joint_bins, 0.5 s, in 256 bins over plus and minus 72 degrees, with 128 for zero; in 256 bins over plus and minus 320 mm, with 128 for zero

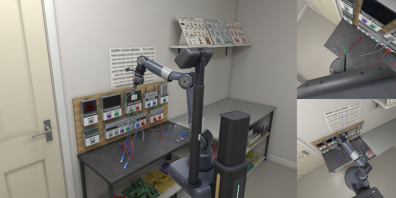R joints -27 21 48 13 95 -38, 473 262 470, 14 31 -94, 92 -38 1, 3. Torso joints 442. Base. Camera -828 842 820, 85 -46 -27, -48 -88 0

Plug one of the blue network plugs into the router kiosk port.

131 128 135 105 147 119 0 128 128 128 128
